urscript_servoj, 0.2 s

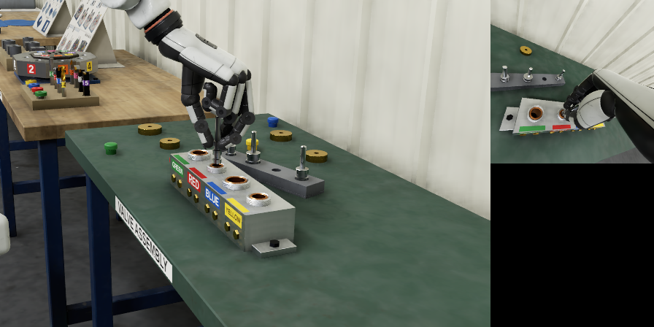R joints 57 -4 113 1 38 -26, 401 -437 968, 2 -2 -100, 67 -74 3, 3, tips 21 51 177, 34 74 179, 8 78 178, -14 61 79, -31 59 72. Torso joints 378. Base. Camera -371 -1202 1275, 71 64 -31, 68 -73 3
servoj([0.9888, -0.0673, 1.9758, 0.0204, 0.6607, -0.4526])
rq_move(249)
set_thumb([0.021, 0.051, 0.177])
set_index([0.034, 0.074, 0.179])
set_middle([0.008, 0.078, 0.178])
set_ring([-0.014, 0.061, 0.079])
set_little([-0.031, 0.059, 0.072])
set_torso([0.378])
set_base([0.000, 0.000, 0.0000])

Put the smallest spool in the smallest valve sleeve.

servoj([0.9898, -0.0650, 1.9849, 0.0287, 0.6480, -0.4550])
rq_move(255)
set_thumb([0.023, 0.066, 0.173])
set_index([0.032, 0.066, 0.176])
set_middle([0.008, 0.071, 0.175])
set_base([0.000, 0.000, 0.0001])
